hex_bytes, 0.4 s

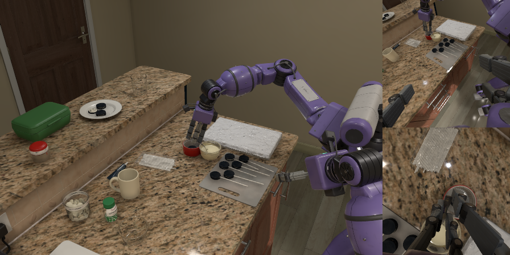R 10 818 1275, -28 96 1, 10 2 100, 11. L 299 588 739, -20 64 74, 96 -3 29, 128. Camera 918, 0 51 86, 100 1 0

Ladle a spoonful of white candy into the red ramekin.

77C6597E89C37E01E4EFB800800800800800800000
